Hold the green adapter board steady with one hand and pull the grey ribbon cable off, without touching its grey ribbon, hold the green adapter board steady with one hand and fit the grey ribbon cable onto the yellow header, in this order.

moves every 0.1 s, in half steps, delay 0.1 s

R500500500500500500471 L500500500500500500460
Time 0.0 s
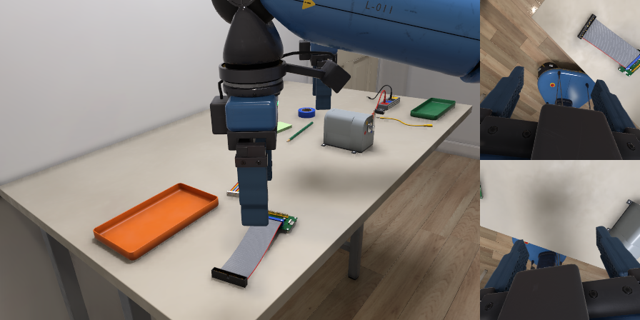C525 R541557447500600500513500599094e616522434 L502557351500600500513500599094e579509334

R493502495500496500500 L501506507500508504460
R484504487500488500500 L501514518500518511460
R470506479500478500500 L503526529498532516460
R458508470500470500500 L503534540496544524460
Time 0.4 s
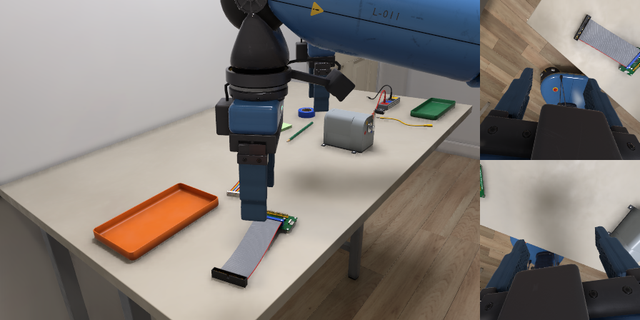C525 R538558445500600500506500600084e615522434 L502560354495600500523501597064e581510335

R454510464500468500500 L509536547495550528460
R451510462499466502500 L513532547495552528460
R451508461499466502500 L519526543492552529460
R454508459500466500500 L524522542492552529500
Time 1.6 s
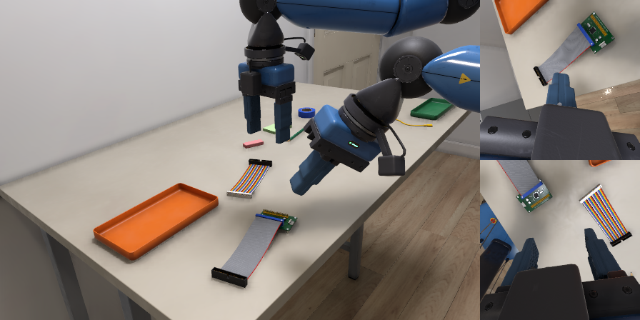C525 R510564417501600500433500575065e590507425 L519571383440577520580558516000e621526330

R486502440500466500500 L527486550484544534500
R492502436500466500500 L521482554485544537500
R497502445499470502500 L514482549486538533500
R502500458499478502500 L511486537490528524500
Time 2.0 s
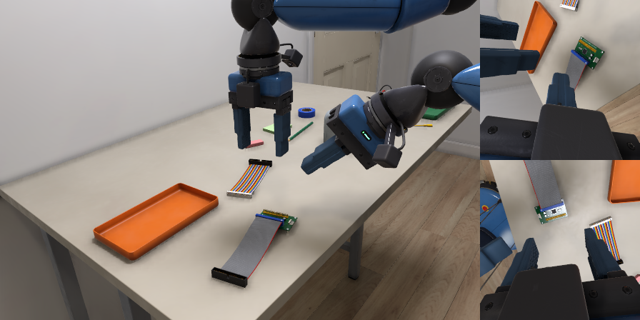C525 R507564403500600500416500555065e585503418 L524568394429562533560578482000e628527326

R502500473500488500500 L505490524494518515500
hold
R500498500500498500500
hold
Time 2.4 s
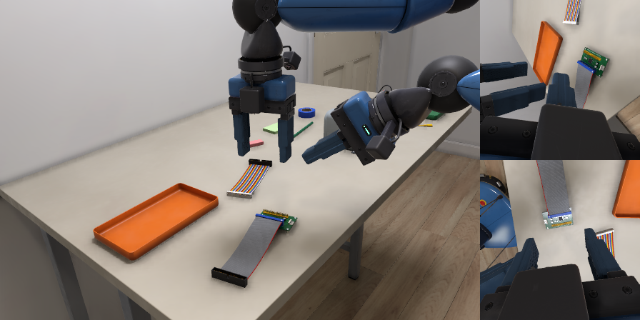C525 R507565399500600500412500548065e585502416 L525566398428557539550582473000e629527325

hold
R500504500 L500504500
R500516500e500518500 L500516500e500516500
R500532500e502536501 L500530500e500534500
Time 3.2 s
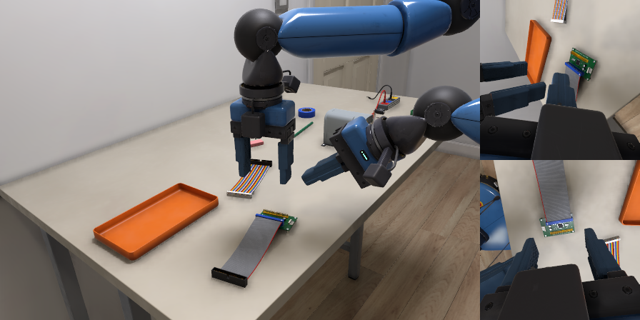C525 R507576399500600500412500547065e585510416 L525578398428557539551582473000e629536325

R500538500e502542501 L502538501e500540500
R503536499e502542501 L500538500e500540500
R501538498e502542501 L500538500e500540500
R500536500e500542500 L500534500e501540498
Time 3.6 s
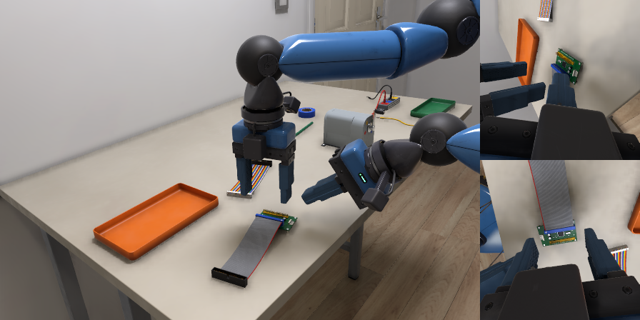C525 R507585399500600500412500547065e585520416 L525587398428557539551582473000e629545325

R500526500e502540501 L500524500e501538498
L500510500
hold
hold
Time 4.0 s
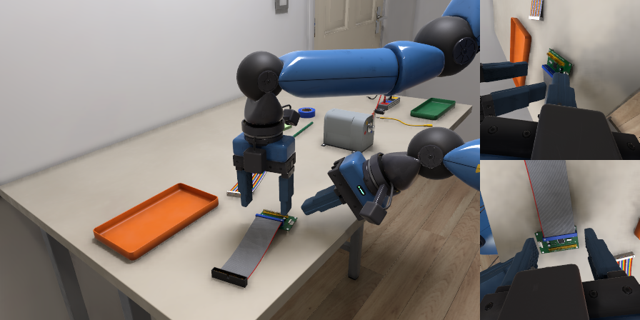C525 R507589399500600500412500547065e585527416 L525591398428557539551582473000e629553325

L503502499
hold
L497500501
R501506498 L486502507
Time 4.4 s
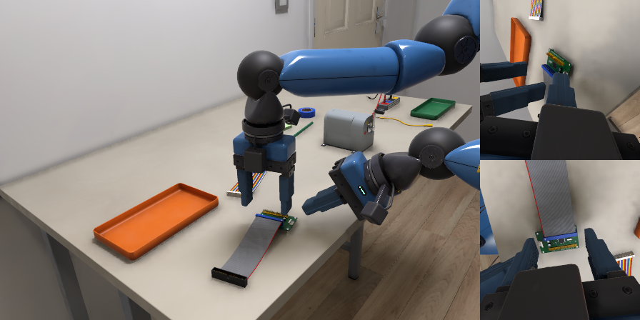C525 R507589399500600500412500547065e585527416 L525591398428557539551582473000e629552325

R501510498 L475506513
R501512498 L472508515
R501512498498502499500 L475512513
R501512498 L483514510
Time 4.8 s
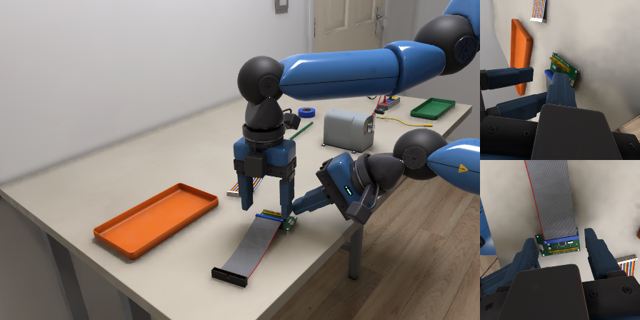C525 R507592398500600500412500547065e585527415 L520592401428557539551582473000e625552328

R500510500499500502500 L491514505
R500506500 L497512501
R503506499 L500510500
R503506499 L500508500
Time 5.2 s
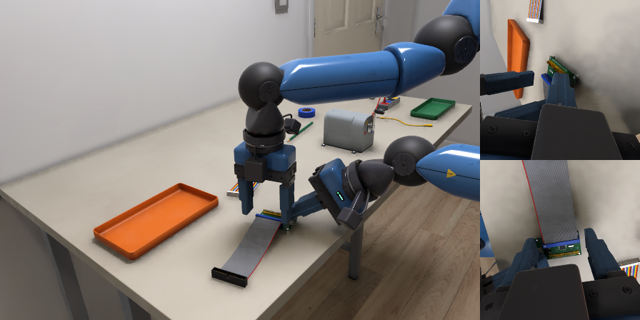C525 R507594398500600499412500548065e585527416 L518595402428557539551582473000e623552330

R500506500 L500508500
R499506502 L500510500
R499508502 L500514500
R500510500 L501520498
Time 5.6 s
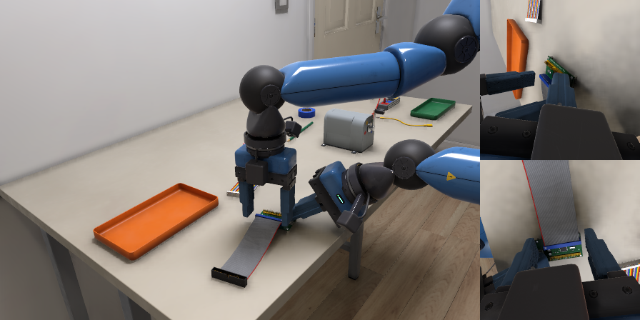C525 R508595398499600500412500548065e585527415 L518596402427557539550583473000e622551331

R499508502 L501526498
R497508501 L501530498
R497508503 L501534498
L501534498
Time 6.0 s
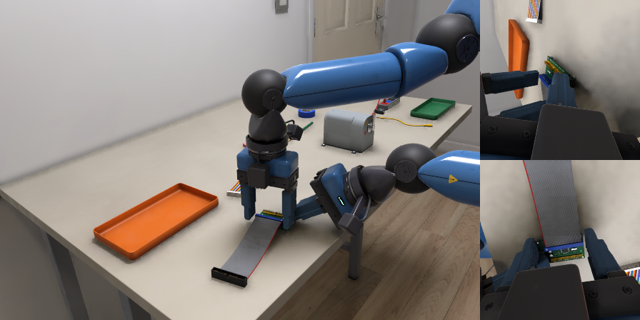C525 R508597398499600500412500548065e585527416 L518597402426555539548584474000e622551331

hold
R496504500
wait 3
R492504503 L500534500
R490506504
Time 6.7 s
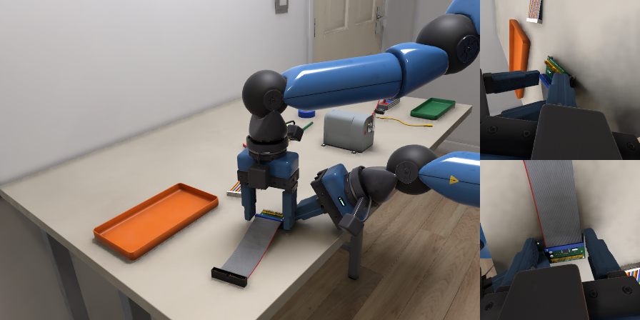C525 R508597398499600500412500548065e585527416 L518597402426554539547584474000e622551331

hold
hold
hold
R495504502501500498460
R495504502501500498460
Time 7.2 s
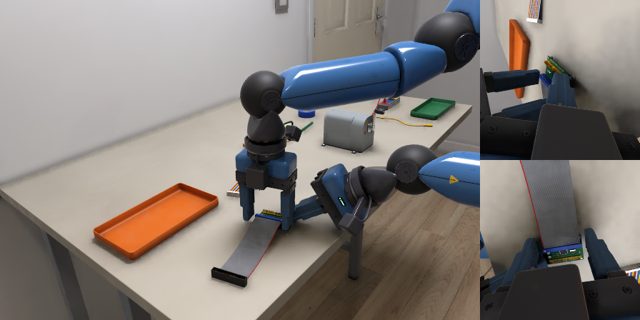C525 R508597398499600500412500548065e584526416 L518597402426554539547584474000e622551331

R496502500500500500460
hold
R497504501498500499490
R497504501498500499490
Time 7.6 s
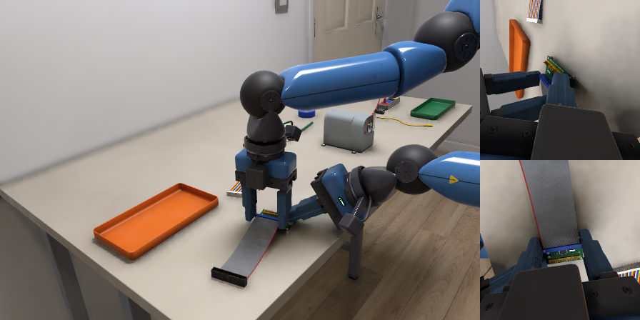C525 R507597398499600500412499548054e584526415 L518597402426554539548584474000e622551331

R497504501501500498490
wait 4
R495502502
R494500504 L503534499
R492496503
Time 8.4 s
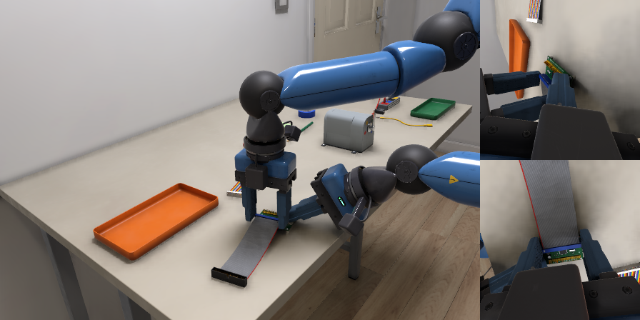C525 R507597398500600500412500548054e584525415 L518597402426554539548584474000e622551331

R490492504500500500500 L503534497
R490488504
R490484504
R490480503
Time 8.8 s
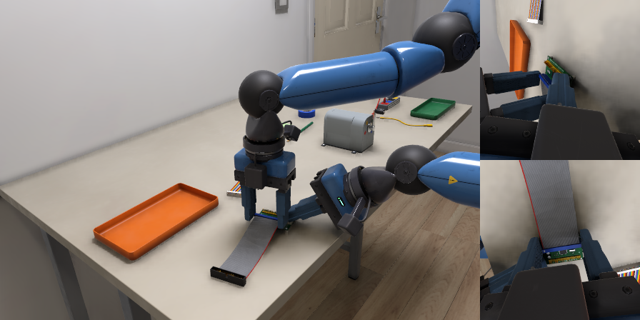C525 R507597399500600500412500548054e584526416 L517597403426554540547584474000e623552331

R490478503 L507534494
R491476501
R500488500499500497460 L504534495
R499494502499500497460
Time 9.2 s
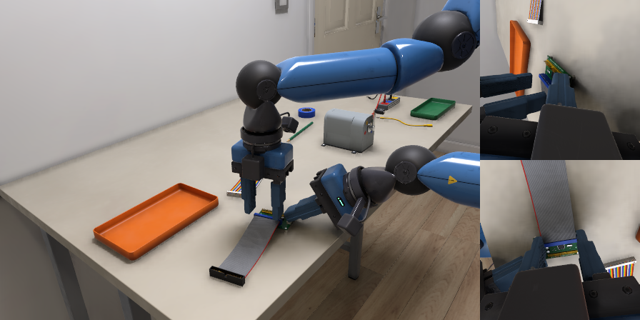C525 R506593399499600500412500548044e584525416 L517597403426554540547584474000e622551331

R497500501500500500460
R496502500500500500462
L497502501500500500500
hold
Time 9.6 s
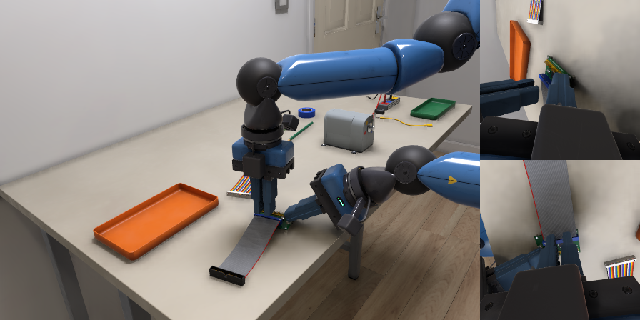C525 R506592399499600499412500548002e584526416 L517597403425553540547585474000e622551331

hold
hold
hold
R502500501500500500540 L499502497497500492500
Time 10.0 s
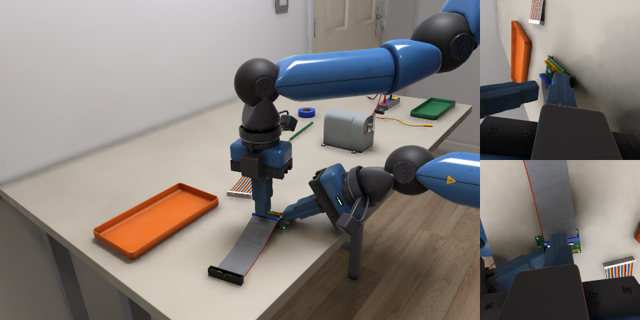C525 R506592399500600499412500548000e584526416 L517597403425553540546585474000e623552331

R501500498500500500540 L498498499496500488500
R500502500502498501540 L497496501497500492500
R500502500502498501540 L495496502
R501502498500500500540 L497500503
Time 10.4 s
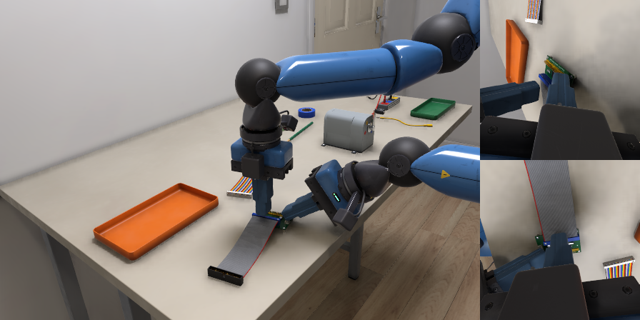C525 R506592399500600500412500547005e584526416 L516596403428558539551581473000e621551331

R501500498500500500540 L499504502
R500502500500500500539 L502506501
R500506500 L502508501
R500506500 L503516499
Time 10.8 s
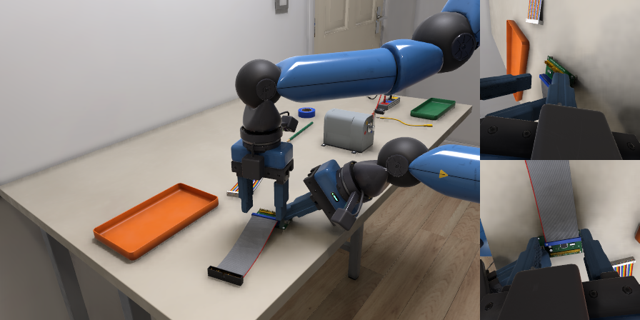C525 R506593399500600500412500547062e584526416 L516596403428558539551582473000e621551332

R500506500 L503524499
R499510502 L503530497
R497512501 L505536498
R497512503 L506544496
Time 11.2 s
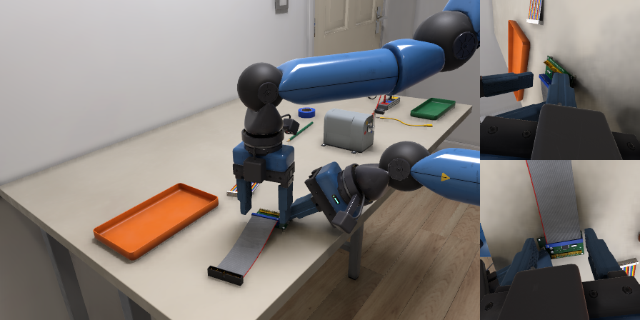C525 R507594399499600500412499547065e584525416 L516597403427555539549583473000e621551332

R497514503 L506548496
R496514505 L506550496
R494512504
hold
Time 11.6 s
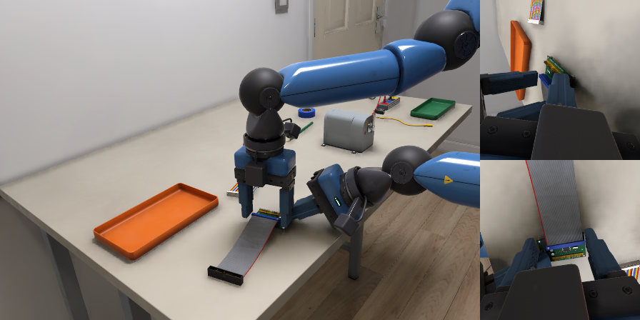C525 R507596399499600500412499547065e584525416 L516597403425553540547585474000e621551332

hold
hold
hold
R490506503499500497500
R486508503499500497460
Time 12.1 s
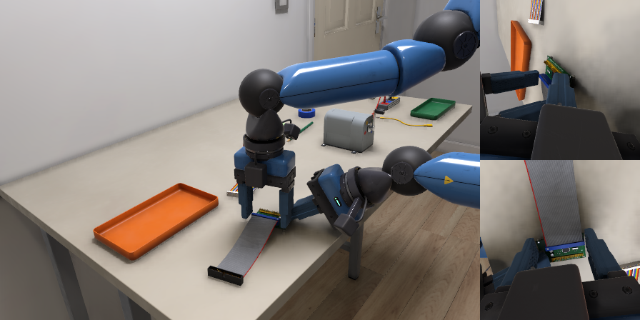C525 R507597399499600500412499547065e584525416 L516597403425553540546585474000e621551332

R486506503499500497460
R492504503501500498460
R494504504500500500500
R495504502 L505548498
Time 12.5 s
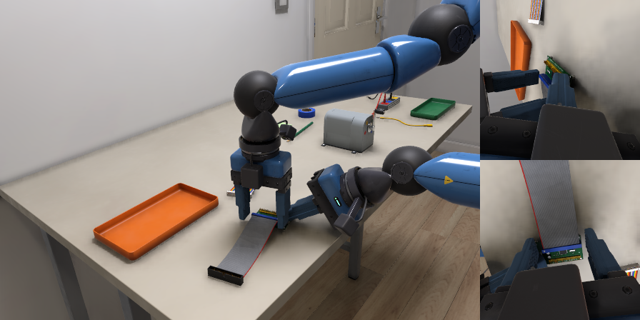C525 R506597399500600500412500547060e581523416 L516597403425553540546585474000e621551332

R495504502500500500460
R495504502500500500490
R492504503499500497490 L506548496
R490504504499500497490 L509548495
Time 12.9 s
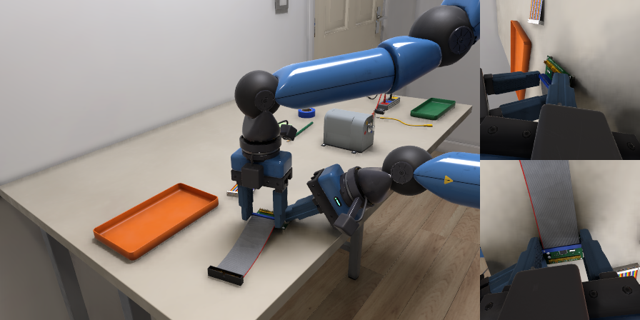C525 R506597399500600500412500547054e582523416 L516597403425553539546585474000e621551332

R488504504500500500500 L509550495
R487504505 L511550494
hold
hold
hold
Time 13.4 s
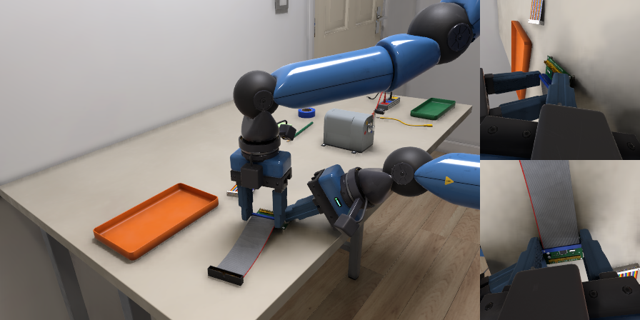C525 R506597400501600500412501547054e581522416 L516597403425553540546585474000e621551332

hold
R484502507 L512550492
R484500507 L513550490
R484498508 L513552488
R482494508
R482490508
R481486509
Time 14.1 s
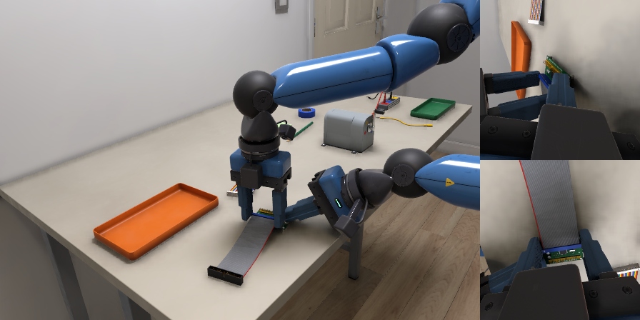C525 R506597400501600500412501547054e581522416 L516597403425552540545585474000e621551331

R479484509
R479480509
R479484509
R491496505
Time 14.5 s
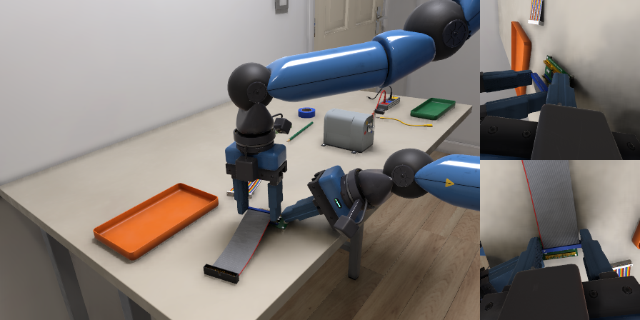C525 R504594401501600500412501547054e579521416 L516597403425552541545585474000e621551331

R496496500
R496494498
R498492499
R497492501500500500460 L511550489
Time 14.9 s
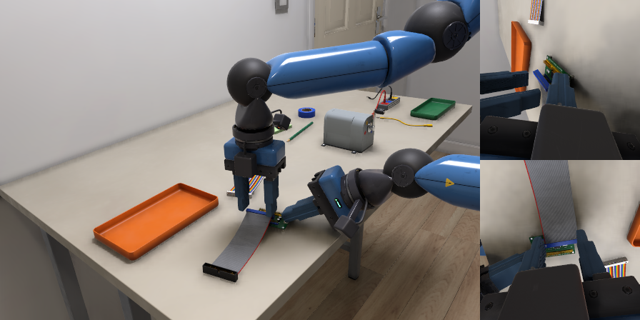C525 R503592401500600500412500547044e580521416 L516597403425552540546585474000e622551331

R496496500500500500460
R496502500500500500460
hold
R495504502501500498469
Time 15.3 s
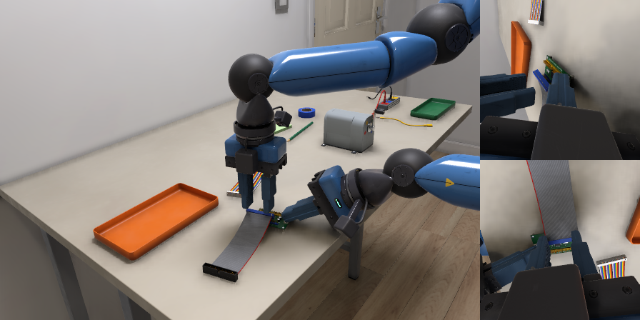C525 R504591401500600500412500547024e581522416 L516597403425552540546585474000e621551331

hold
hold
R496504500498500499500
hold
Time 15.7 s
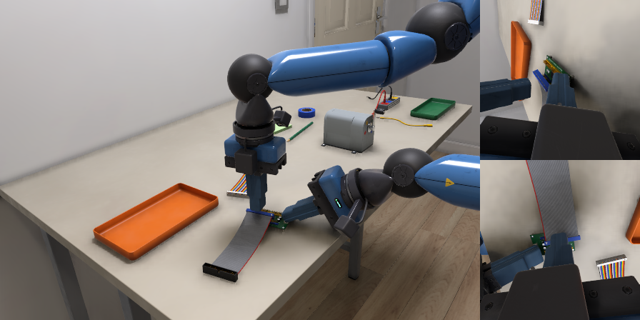C525 R504591401500600500412500547000e580522416 L516597403425552540546585474000e622551331

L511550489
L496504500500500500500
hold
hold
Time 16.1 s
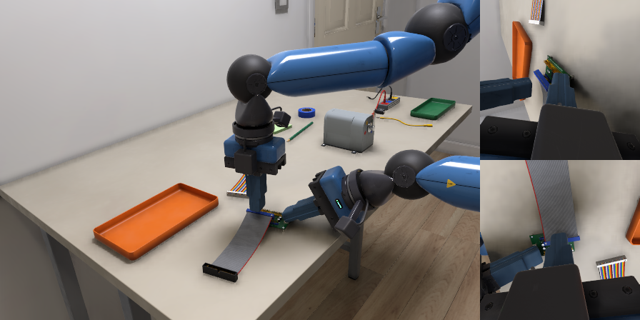C525 R503591401501600500412501547000e581522416 L516597403424551541544586475000e622551331

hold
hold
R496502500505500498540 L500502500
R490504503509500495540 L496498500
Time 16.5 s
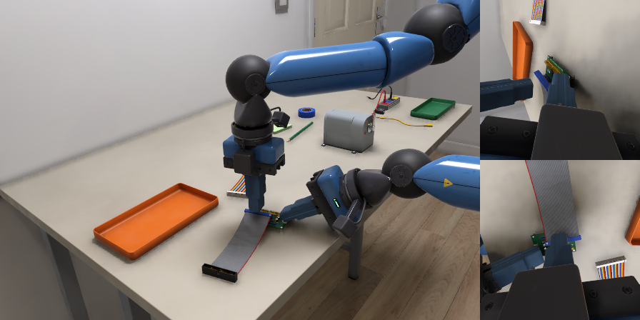C525 R503591401501600500412501547000e580522416 L516597403425552541545586474000e622551331

R493504501506500496540 L495494502
R498502499503500499540 L497494501
R501500498501500498540
R502500501500500500540
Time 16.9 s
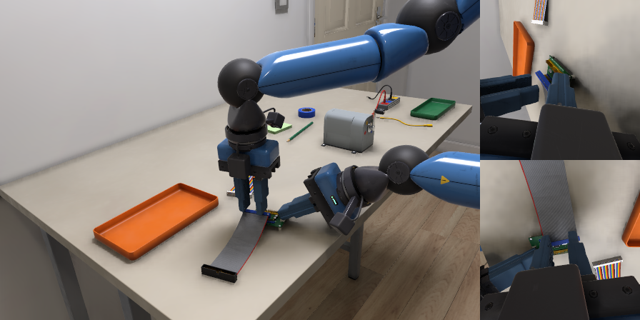C525 R502592401503600504412501547030e577517415 L515596404425552540546585474000e621551332

R502500501500500500530
hold
hold
hold
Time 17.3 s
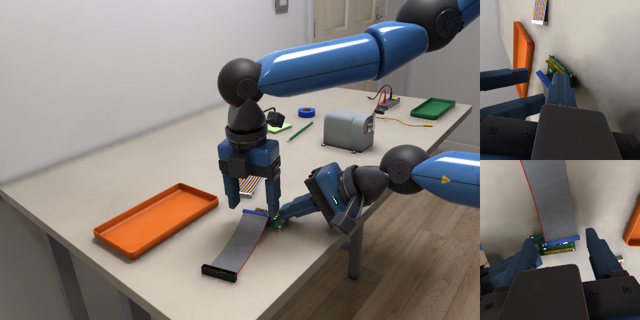C525 R502592401504600504412501547068e576516414 L515596404425552540546585474000e621551332

hold
hold
R504498500
R505496498
hold
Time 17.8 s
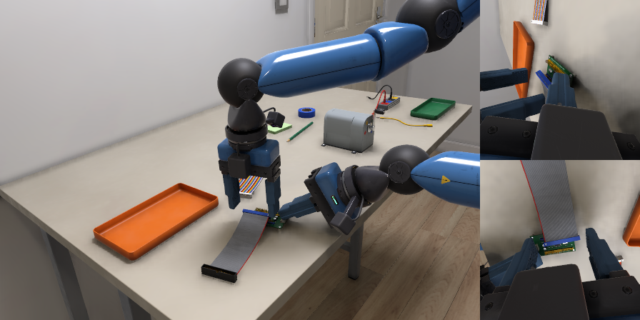C525 R502592401504600504412501547068e577517414 L515596404425552540546585474000e621551332

hold
R500500500
L500498500
Re504512502 Le500508500
Re506522502 Le500516500
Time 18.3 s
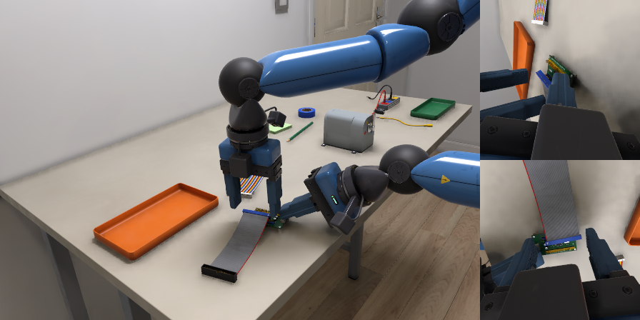C525 R502591401504600504412501547068e577518414 L515596404425552540546585474000e621551332

R502498501e506526502 Le503520499
Re504528502 Le503522499
Re504534502 L500498500e503528499
Re504538502 Le503534499
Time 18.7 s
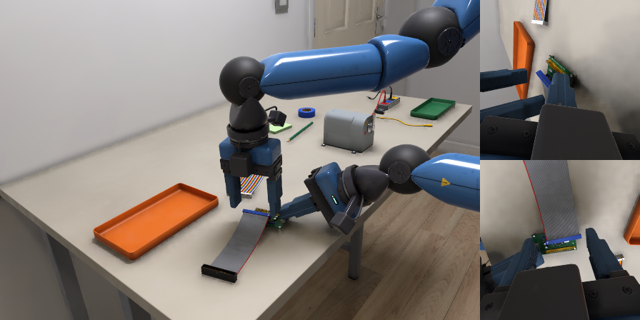C525 R502591401504600504412501547068e578523415 L515596404425553540546585474000e622555331

Re502538501 Le501536498
Re500538500 Le500538500
Re500540500 Le500540500
Re498540499 Le499540502
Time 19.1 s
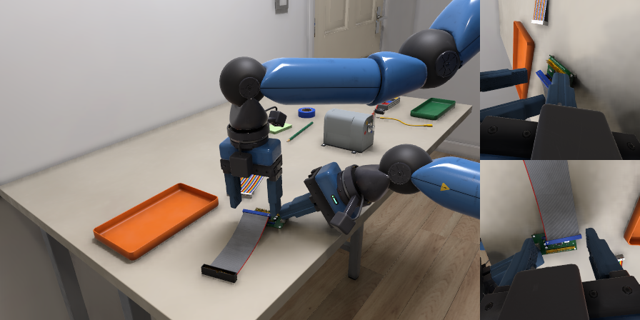C525 R503591401504600504412501547068e579532415 L515596404425553540546585474000e622564331

Re498538499 Le497540501
Re496536500 Le497540503
Re496536500 Le497540503
Re496532500 L500500500e496538505
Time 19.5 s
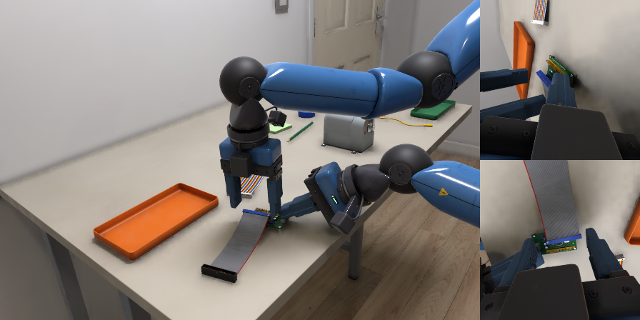C525 R503591401504600504412501547068e578541415 L515596404425553540546585474000e622573331

Re496528500 Le494532504
R500500500e496524500 Le496528505
Re496520498 Le497524503
Re498516499 L500502500e497518503
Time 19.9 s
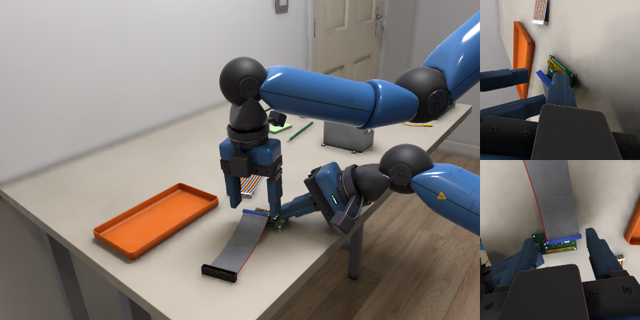C525 R503591401504600504412501547068e577547415 L515596404425553540546585474000e621580332

R500500500 Le497512503
R500502500
hold
hold
hold
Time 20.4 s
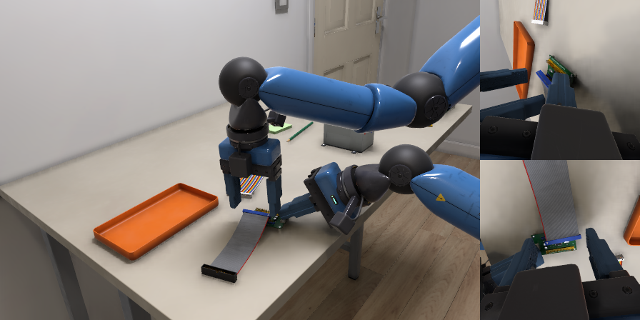C525 R502591401504600504412501547068e577549414 L515596404425552540546585474000e620583332

R501502498505500498500 L498500504499498493500
R501504498513498495500 L496498505496496488500
R498506499519498491500 L496498505
R496508498524498488500 L497500501499498497500
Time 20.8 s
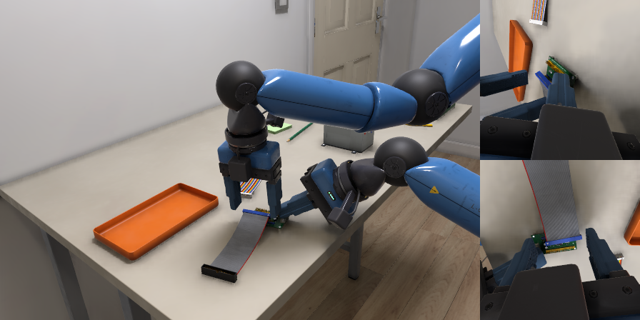C525 R502592401507599511411501546068e576548413 L514596404427557538551582474000e618583334

R496508498527496487500 L498500499
R499506497526496489500 L498502499
R498504499521498491500 L500504500
R500504500514498493500 L502504501
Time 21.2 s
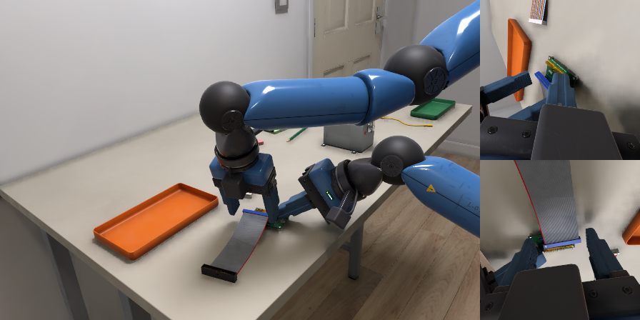C525 R502594400515594530410501545068e570536407 L514596404427557538551582474000e617582335

R501504503508498497500 L502504501
R501508503 L502506501
R501510503 L500508500
R501508503501500498500
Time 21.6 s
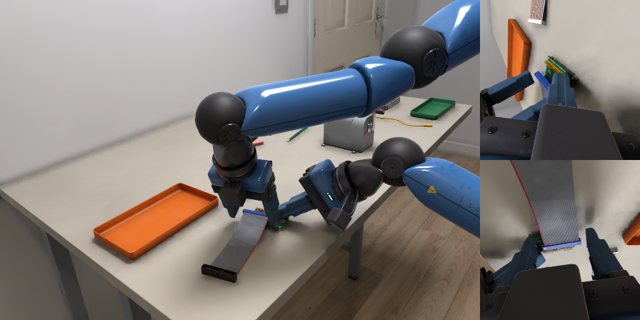C525 R502595401517592535410500544068e567529404 L514596404427557538551582474000e618582334

R501508503 L500508500
R499504502
R501504503
hold
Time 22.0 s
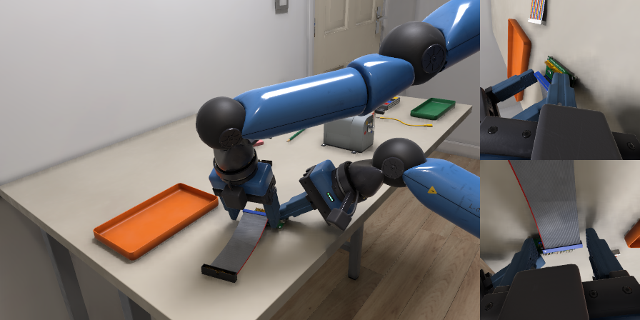C525 R502597401518592535410501544068e566527404 L514597404427557538551582474000e618582334

hold
hold
R498500499
hold
hold
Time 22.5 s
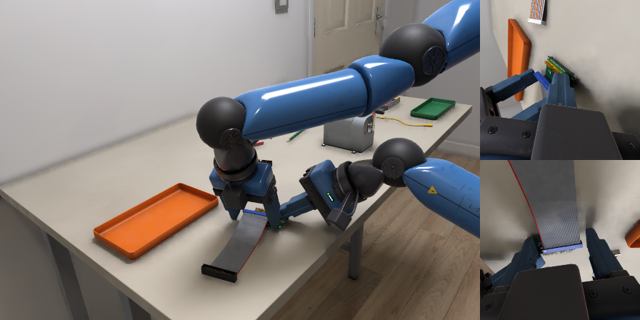C525 R502597401518592535410501544068e567528404 L514597404427557538550582474000e618583334

R497500501500500500460
R497498501500500500460
R497500501500500500460
R500502500500500500460
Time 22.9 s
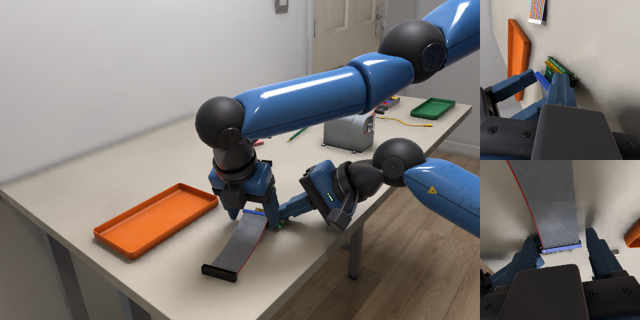C525 R502596401518592535410501544061e566527404 L514597404427557538550582474000e618583334

R500502500500500500490
R499502502500500500490
R499502502500500500490
hold
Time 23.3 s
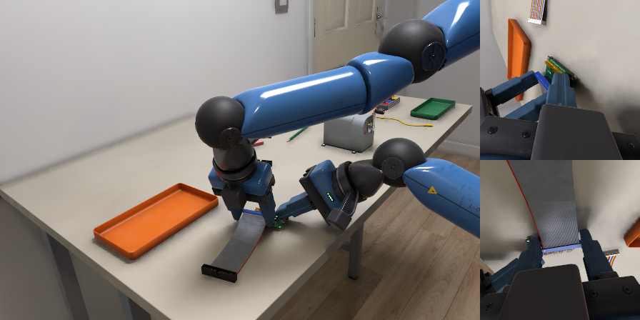C525 R502596401518592535410501544054e566527404 L514597404427557538550582474000e618583334

hold
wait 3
R498502499500500500510
R498502499500500500505
hold
